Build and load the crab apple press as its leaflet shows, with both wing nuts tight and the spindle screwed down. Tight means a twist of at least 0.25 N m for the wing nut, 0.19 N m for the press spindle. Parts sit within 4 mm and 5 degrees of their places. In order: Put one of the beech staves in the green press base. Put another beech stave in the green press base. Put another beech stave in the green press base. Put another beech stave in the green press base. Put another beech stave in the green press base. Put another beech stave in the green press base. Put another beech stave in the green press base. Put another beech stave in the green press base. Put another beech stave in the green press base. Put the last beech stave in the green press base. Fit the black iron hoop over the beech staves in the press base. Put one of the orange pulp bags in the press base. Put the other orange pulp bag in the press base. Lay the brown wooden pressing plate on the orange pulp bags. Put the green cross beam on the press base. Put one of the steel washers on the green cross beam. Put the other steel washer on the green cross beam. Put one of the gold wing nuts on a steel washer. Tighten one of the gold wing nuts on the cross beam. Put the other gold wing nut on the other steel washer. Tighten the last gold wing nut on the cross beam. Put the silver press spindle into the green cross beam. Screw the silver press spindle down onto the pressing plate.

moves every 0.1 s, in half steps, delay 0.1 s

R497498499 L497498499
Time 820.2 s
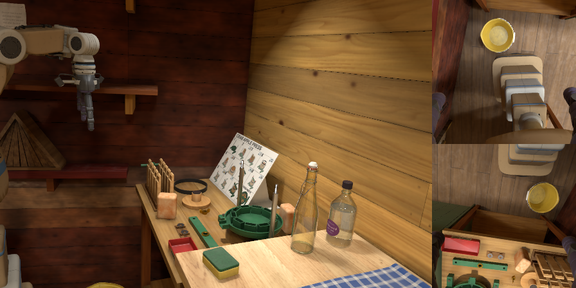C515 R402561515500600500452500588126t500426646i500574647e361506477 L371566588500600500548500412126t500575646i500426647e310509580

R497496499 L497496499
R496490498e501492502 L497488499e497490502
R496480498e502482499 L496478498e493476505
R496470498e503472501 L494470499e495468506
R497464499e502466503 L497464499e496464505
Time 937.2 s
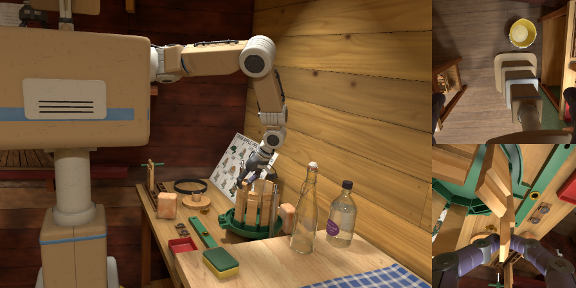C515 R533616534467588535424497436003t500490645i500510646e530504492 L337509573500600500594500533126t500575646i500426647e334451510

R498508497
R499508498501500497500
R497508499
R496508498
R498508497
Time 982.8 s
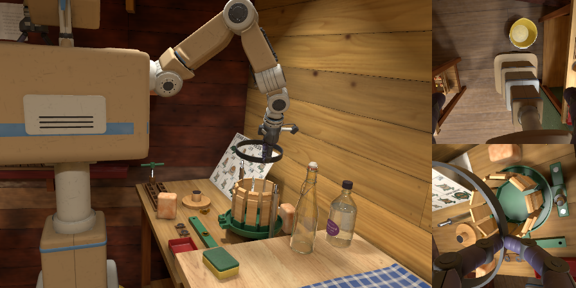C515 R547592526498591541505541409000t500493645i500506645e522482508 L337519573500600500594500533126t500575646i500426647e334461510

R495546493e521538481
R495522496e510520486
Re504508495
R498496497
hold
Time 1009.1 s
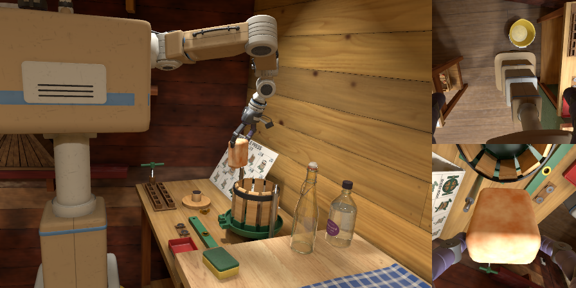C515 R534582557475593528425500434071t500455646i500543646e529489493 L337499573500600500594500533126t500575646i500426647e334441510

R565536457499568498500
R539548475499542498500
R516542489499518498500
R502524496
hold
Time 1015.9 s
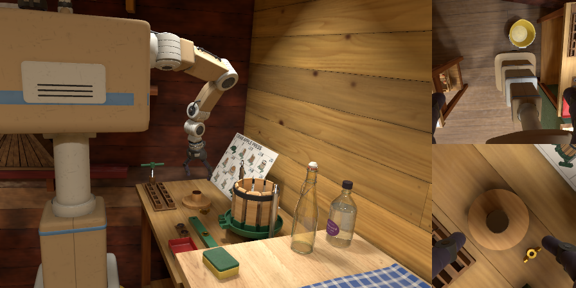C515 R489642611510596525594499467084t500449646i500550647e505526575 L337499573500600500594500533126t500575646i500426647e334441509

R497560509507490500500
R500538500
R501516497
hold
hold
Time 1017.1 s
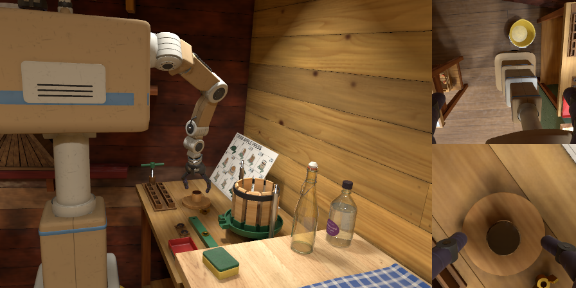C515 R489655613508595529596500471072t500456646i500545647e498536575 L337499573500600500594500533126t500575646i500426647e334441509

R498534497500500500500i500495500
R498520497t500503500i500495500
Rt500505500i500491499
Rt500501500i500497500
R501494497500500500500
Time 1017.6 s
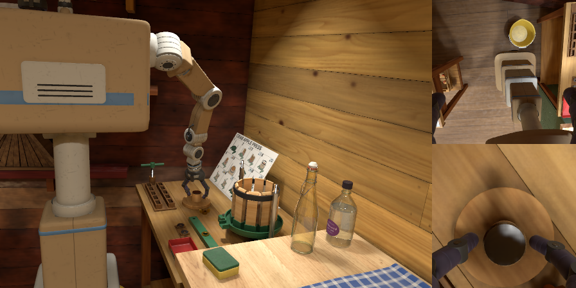C515 R488660613508596528596500471052t500465646i500534646e494541574 L337499573500600500594500533126t500575646i500426647e334441509

hold
R501496497t500505500i500495500
Rt500505500i500495500
Rt500505500i500495500
Rt500505500i500495500
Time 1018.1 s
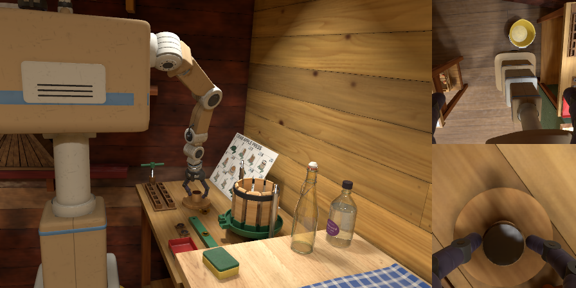C515 R489660613508596528596500471046t500468646i500531647e495541574 L337499573500600500594500533126t500575646i500426647e334441509

Ri500495500
Rt500501500i500495500
Rt500504499i500494498
Rt500514496i500481494
Rt500522493i500469488
Rt500525491i500466486
Ri500466485
hold
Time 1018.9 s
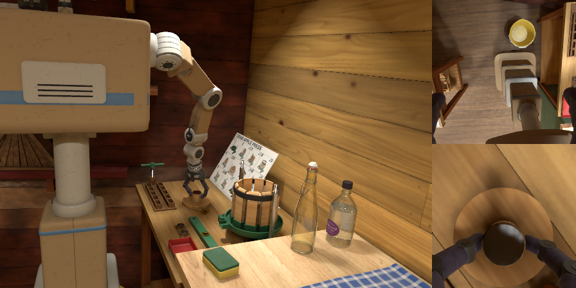C515 R489660613508596528596500471037t500472645i500526646e495541574 L337499573500600500594500533126t500575646i500426647e334441509

hold
R498476497
R498454497
R499426498
R501404497
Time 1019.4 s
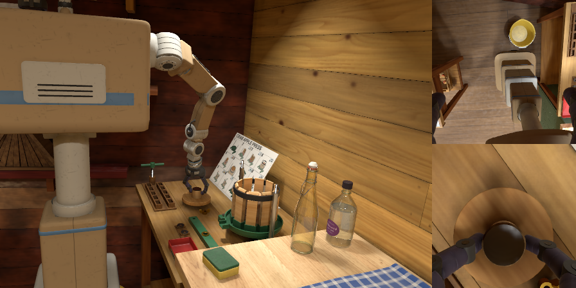C515 R488652613508596528596500471037t500473645i500526646e500534575 L337499573500600500594500533126t500575646i500426647e334441509

R499388496
R498386494
R500384483500504500500
R505386465500508500500
R511402442498514501500
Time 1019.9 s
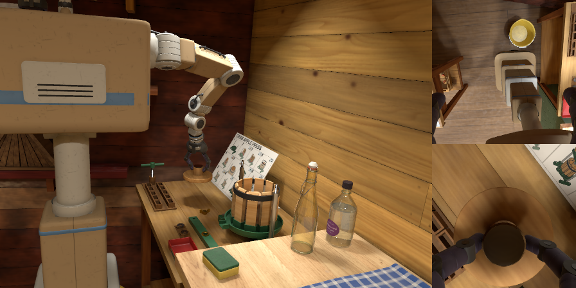C515 R489622609509595529595501468037t500473645i500526646e516515568 L337499573500600500594500533126t500575646i500426647e334441509

R517418423497518499500
R522438405499522498500
R523458396499524498500
R527466391499526498500
R536468390498528501500
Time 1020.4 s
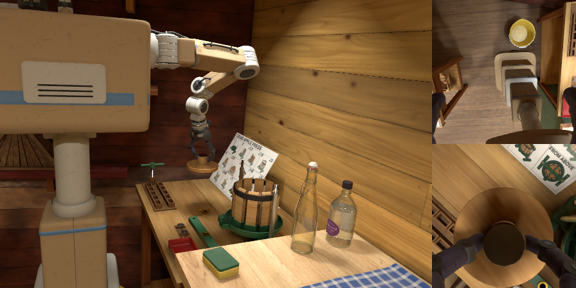C515 R496607584515595526586501450037t500473645i500526646e528509551 L337499573500600500594500533126t500575646i500426647e334441509

R546470398498530501500
R558470401499530498500e533486387
R569470413499528498500
R579470421500530500500
R590470433500530500500
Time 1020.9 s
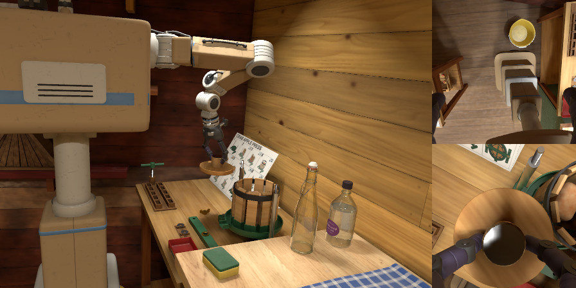C515 R513600560521596521569501428037t500473645i500526646e536504517 L337499573500600500594500533126t500575646i500426647e334441509

R596470445499528498500
R600472455499526498500e477482404
R603478463500526500500
R593504469500522500500
R573530476501518497500
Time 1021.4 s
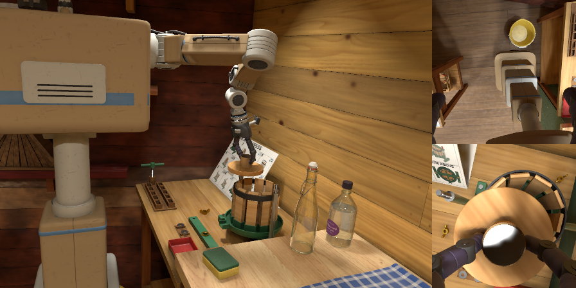C515 R539596548524596515550501414037t500473645i500526646e530499492 L336499573500600500594500533126t500575646i500426647e334441510

R543542485501512497500
R514536493e500532500
R501522494e499524498
R498506497e501508502
hold
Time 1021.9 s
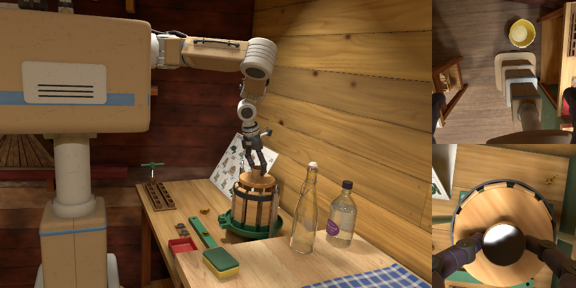C515 R546605546526596514546500411037t500473645i500526646e530505492 L337499573500600500594500533126t500575646i500426647e334441510

hold
hold
hold
R499504496
R502514496
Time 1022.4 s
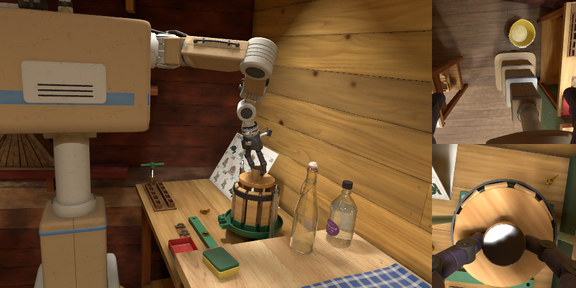C515 R546605546526596514546500411037t500473645i500526646e530505492 L337499573500600500594500533126t500575646i500426647e334441510

R501526497
R499536498
R498542497e499536506
R498540497
R498528497
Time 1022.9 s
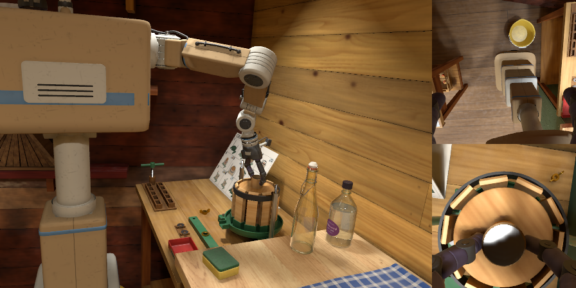C515 R546616546526596514546500411037t500473645i500526646e531513494 L337499573500600500594500533126t500575646i500426647e334441510

R498516497
R498506497
hold
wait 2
R498498497t500518494i500473490
Rt500506499i500490498
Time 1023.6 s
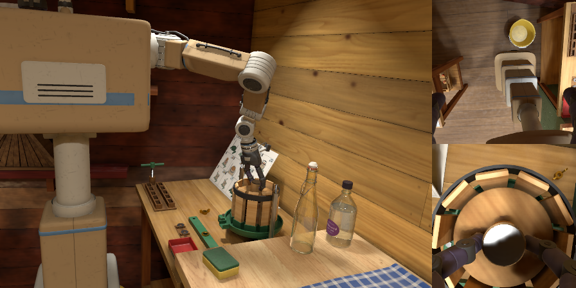C515 R546619546526596514546500411039t500472646i500527646e531514494 L337499573500600500594500533126t500575646i500426647e334441510

Rt500499500i500501500
Rt500497500i500503500
Rt500495500i500504500
Rt500495500i500506500
Ri500504500
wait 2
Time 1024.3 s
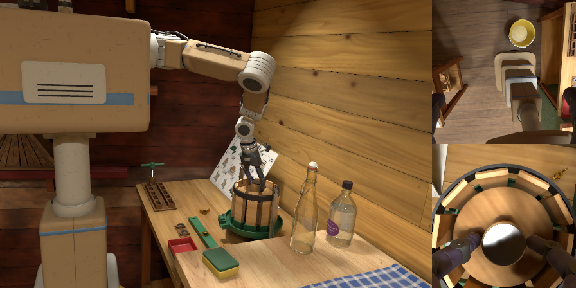C515 R546619546526596514546500411051t500465646i500533646e530514494 L337499573500600500594500533126t500575646i500426647e334441510

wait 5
R499492498
R499476498
R498456497500502500500
R490430492500512500500e502460489
R477416492500524500500
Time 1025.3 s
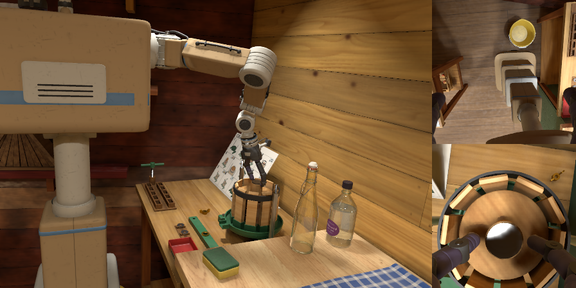C515 R545610546526596513543501410051t500465646i500534646e531509493 L337499573500600500594500533126t500575646i500426647e334441510

R452444490499548498500
R429484486499570498500
R422508486501582497500
R425516486498584497500e523506652
R422522486498586497500e506498681
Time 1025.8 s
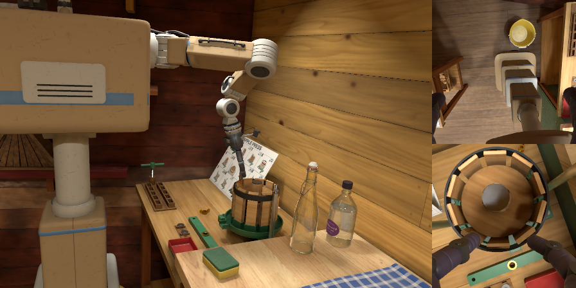C515 R528605543531595496483501401052t500465646i500534646e536505516 L337499573500600500594500533126t500575646i500426647e334441510

R414526482498594497500e483504680
R402534475497602499500e468524647
R405544476496600501500
R415560479496590501500
R444586486496562501500
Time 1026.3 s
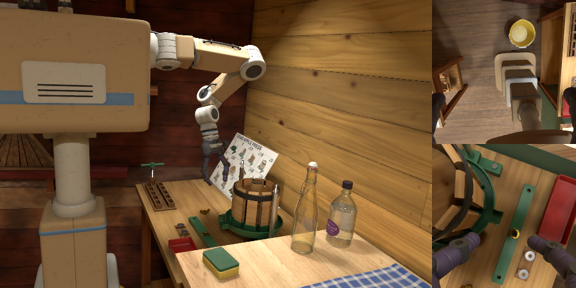C515 R505617538517594472413501450052t500465646i500534646e528512551 L336499573500600500594500533126t500575646i500426647e334441509

R473604492498530501500
R489614498
R496618498
R499608498
R498596497
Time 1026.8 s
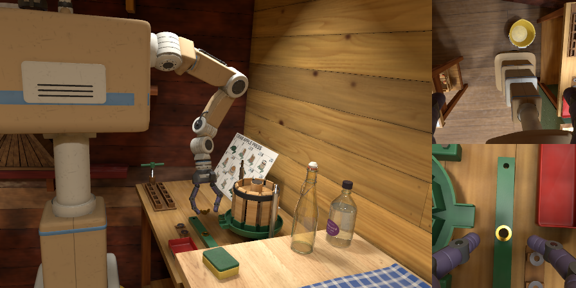C515 R501648537513594468408500462052t500465646i500534646e514532564 L337499573500600500594500533126t500575646i500426647e334441509

R496572498
R497550499
R499522498
R501506497
hold
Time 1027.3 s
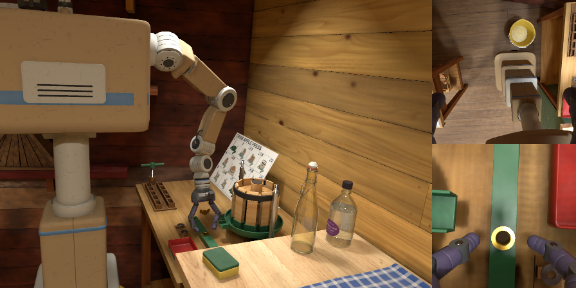C515 R501660537513594469408500462052t500465646i500534646e508541563 L337499573500600500594500533126t500575646i500426647e334441509

hold
R499498498t500501500i500499500
R499510498t500503500i500496500
R499524496t500510498i500485497
R499530496t500504500i500494499
R499528498t500498501i500503501
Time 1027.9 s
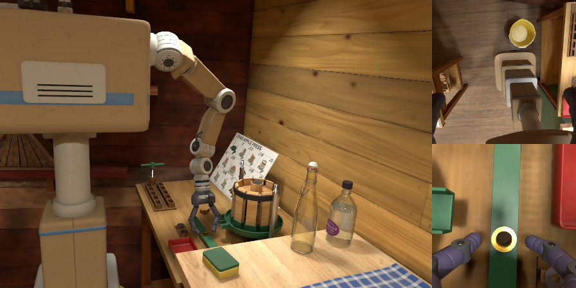C515 R501664537513594469408500462037t500472645i500525645e505545563 L337499573500600500594500533126t500575646i500426647e334441509

R499514498
hold
R499498498
hold
Rt500505500i500495500
hold
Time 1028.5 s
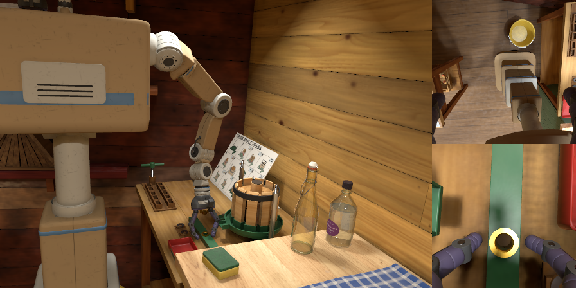C515 R501668537513594469408500462045t500469646i500530647e504547562 L337499573500600500594500533126t500575646i500426647e334441509

Rt500505500i500495500
Rt500505500i500495500
Rt500505500i500495500
Rt500505500i500495500
Rt500501499i500498499
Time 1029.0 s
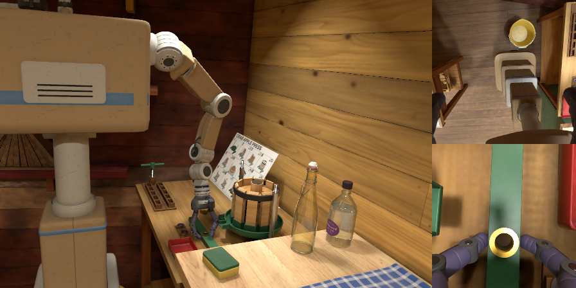C515 R501668537513594469408500462028t500477646i500522646e504547562 L337499573500600500594500533126t500575646i500426647e334441509

Rt500514495i500480492
Rt500526488i500463481
Rt500534482i500453471
Rt500533483
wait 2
R498476497
R498452497
R501422497
R499396498
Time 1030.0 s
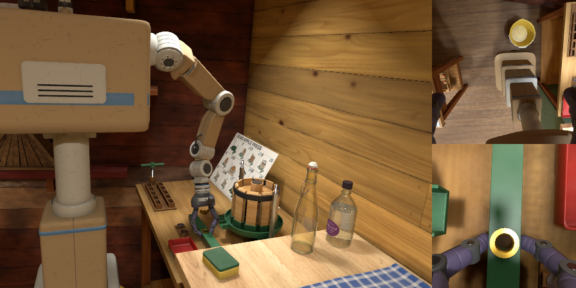C515 R501661537513594469408500462027t500478645i500522646e509540563 L337499573500600500594500533126t500575646i500426647e334441509

R499382498
R499376498
R498378497
R499380496
R513380494
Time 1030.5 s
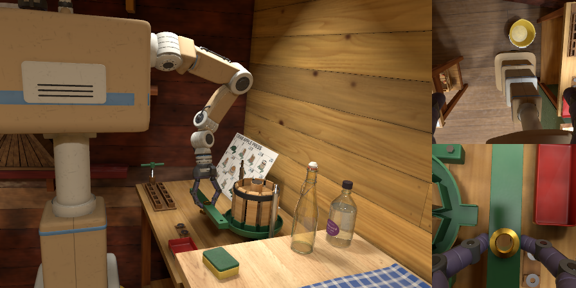C515 R501630537513594470408500462027t500478645i500522646e525517556 L337499573500600500594500533126t500575646i500426647e334441509

R527386493
R552396491
R575412489497502499500
R596434487
R608452491499502498500e509448421
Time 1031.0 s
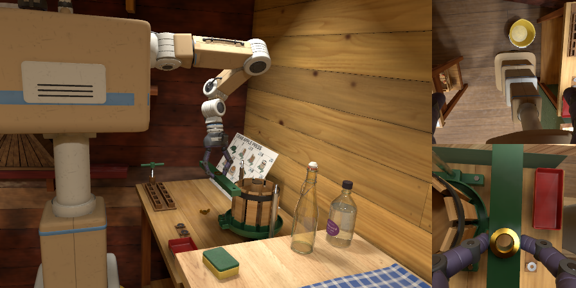C515 R514603536512594469407500462027t500478645i500522646e535500530 L337499573500600500594500533126t500575646i500426647e334441509

R613458505e500452451
R608460522e495462486
R592464545e495480518
R570474559501502497500e493490546
R539498546e494502551
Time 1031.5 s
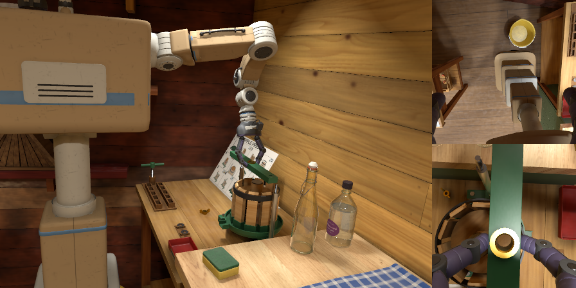C515 R542594542512594468407499463027t500478645i500522646e534491528 L337499573500600500594500533126t500575646i500426647e334441510

R514520524e497518538
R502518506e499514523
R499506498
hold
hold
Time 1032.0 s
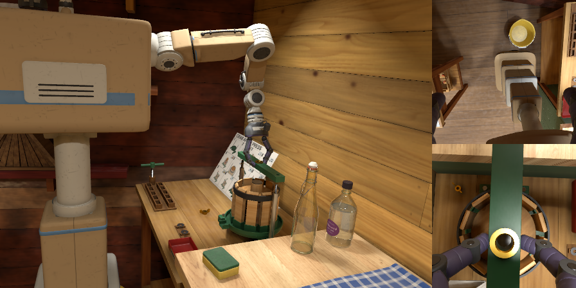C515 R546598547512594468407500464027t500478645i500522646e534493533 L337499573500600500594500533126t500575646i500426647e333441509

hold
hold
hold
R498496497
R498498497
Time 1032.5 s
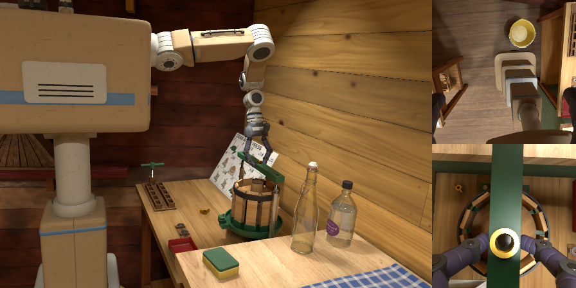C515 R546598547513594468407500464027t500478645i500522646e534493533 L337499573500600500594500533126t500575646i500426647e334441509

R498502497
R498502497
R498502497
R498504497
R498506497
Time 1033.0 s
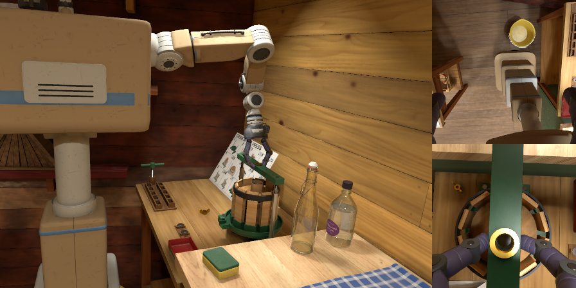C515 R546600547513594468407500464027t500478645i500522646e534494534 L337499573500600500594500533126t500575646i500426647e333441510

R499506496
R498504497
R498504497
R499506498
R499506498499500503500
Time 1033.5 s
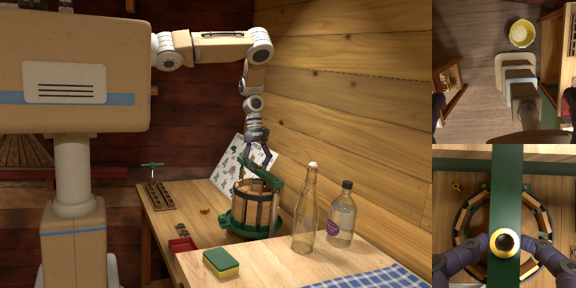C515 R546604547513594468407500464027t500478645i500522646e534496535 L337499573500600500594500533126t500575646i500426647e333441509

R498504497
R498504497
R499506498500498500500
R499506498
R498504497
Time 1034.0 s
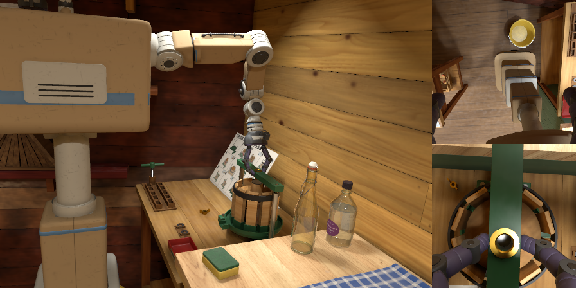C515 R546607547511594468407499463027t500478645i500522646e533497537 L337499573500600500594500533126t500575646i500426647e333441509

R498504497
R498506497
R499504498
hold
hold
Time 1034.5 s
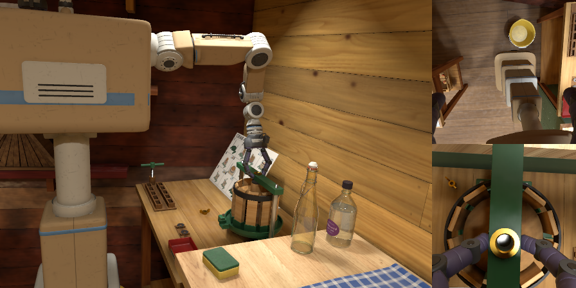C515 R546609547512594468407499463027t500479645i500522646e533499538 L337499573500600500594500533126t500575646i500426647e333441509

hold
R498498497t500520492i500469486
Rt500504499i500494499
Rt500498500i500501500
Rt500497500i500503500
Rt500497500i500503500
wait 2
Rt500499500i500502500
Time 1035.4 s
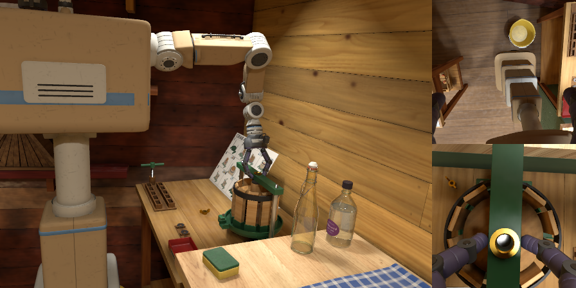C515 R546609547512594468407499463037t500473645i500527646e533499538 L337499573500600500594500533126t500575646i500426647e334441510

Rt500498500
hold
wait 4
R498488497
R498468497
R491450494501506502500
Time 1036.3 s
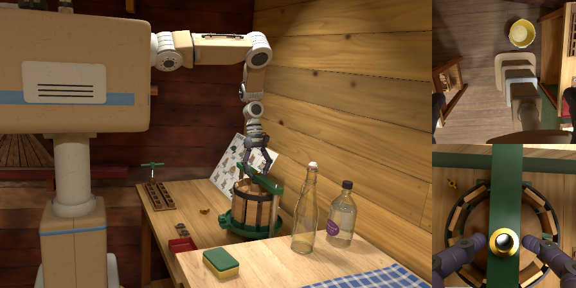C515 R546606547512594468407499463039t500472645i500528646e533497537 L337499573500600500594500533126t500575646i500426647e334441510

R471436483504520502500
R446450472508538502500
R424494460513556501500e505484451
R405536454514570503500
R397556457516576501500
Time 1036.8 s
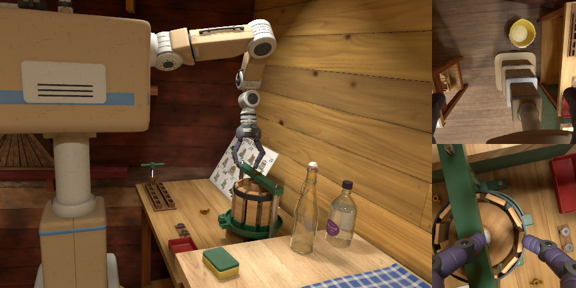C515 R530602540500597474400500502039t500472645i500528646e534491525 L336499573500600500594500533126t500575646i500426647e334441510

R396558465516576499500
R392558475517576496500
R390558486517574493500
R390556499516574491500
R396558509513572491500
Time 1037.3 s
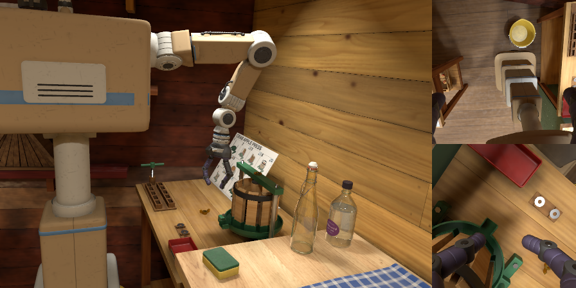C515 R502618536494599492424500565039t500472645i500528646e535501532 L337499573500600500594500533126t500575646i500426647e334441510

R402568517510568490500e459598623
R415582518509558492500e443616610
R436596513505542494500e436618573
R455608505502528496500
R478606503503514498500
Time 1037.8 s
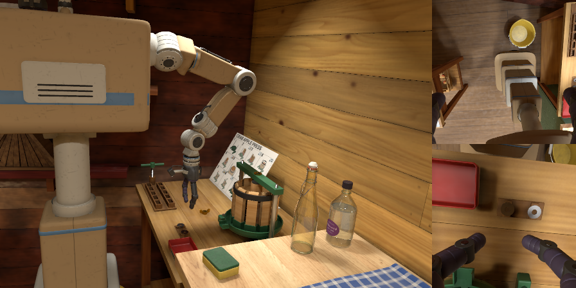C515 R482643541499600499462500592039t500472645i500528646e520530557 L337499574500600500594500533126t500575646i500426647e334441510

R490594500
R496570498
R499544498500500500500
R500520500
hold
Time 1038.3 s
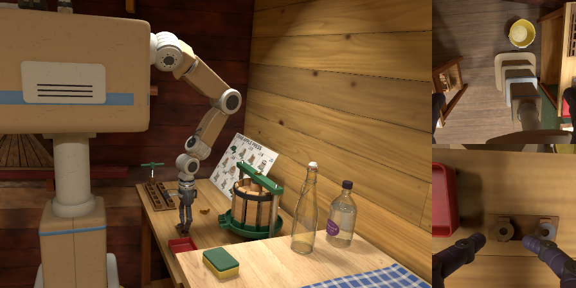C515 R481661541500600500464500593039t500472645i500528646e511543557 L337499573500600500594500533126t500575646i500426647e334441510

hold
R499508496t500501500i500499500
R501522494499498498500t500504500i500493499
R501526497t500501500i500499500
R501524497t500506499i500490498
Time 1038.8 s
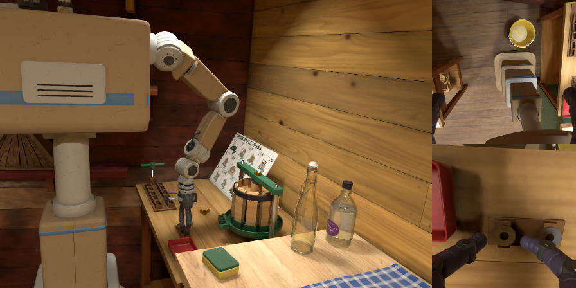C515 R482665541500600500463501593033t500474645i500524646e509546557 L337499573500600500594500533126t500575646i500426647e334441510

R501512497t500499501i500502501
R499502498i500503501e493502505
Rt500497501e495500506
hold
Rt500505500i500495500
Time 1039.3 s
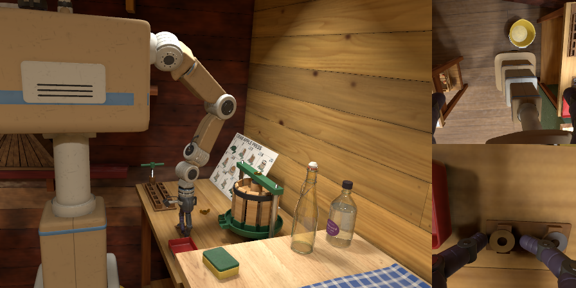C515 R481667541500600500463501593035t500474646i500526647e507548557 L337499573500600500594500533126t500575646i500426647e334441510

hold
Rt500505500i500495500
Rt500505500i500495500
Rt500501500i500499500
Rt500504499i500494498
Rt500504498i500492497
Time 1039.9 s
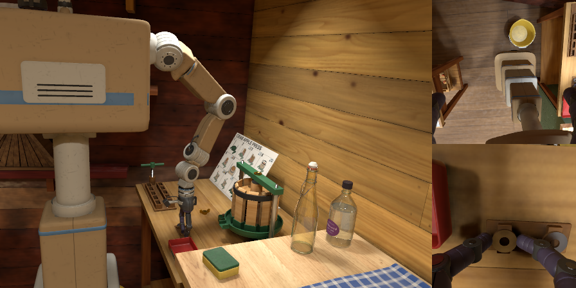C515 R482667541500600500463501593025t500479647i500521647e508548557 L337499573500600500594500533126t500575646i500426647e334441510

Rt500506498i500492497
hold
Ri500493498
hold
R499494498
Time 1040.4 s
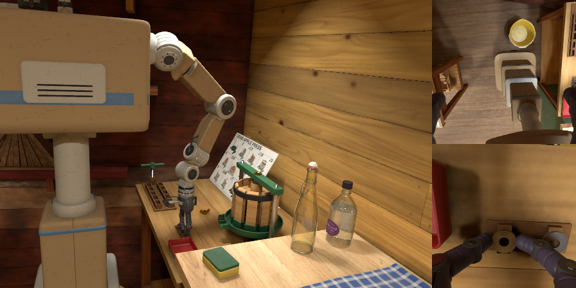C515 R482667541500600500463501593023t500480646i500520646e507548557 L337499573500600500594500533126t500575646i500426647e334441510

R501478497
R501456497
R501428497
R507406495
R520396491
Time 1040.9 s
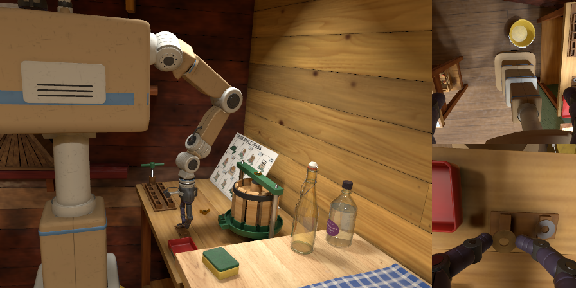C515 R482653540500600500463500593023t500480646i500520646e516538557 L337499573500600500594500533126t500575646i500426647e334441510

R536392485
R554400480
R569410474
R583422469
R593432465
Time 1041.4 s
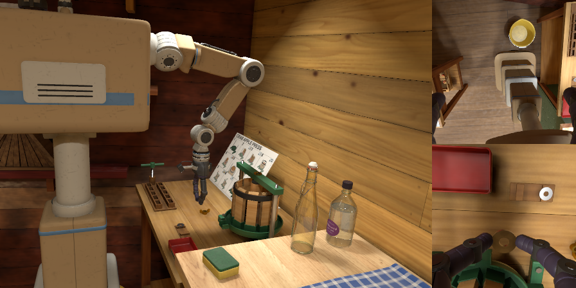C515 R498628535501600499463501593023t500480646i500520646e531510544 L337499573500600500594500533126t500575646i500426647e334441510

R595438465e521402425
R597438464e510402427
R597440464e498412438
R598442466
R600440465
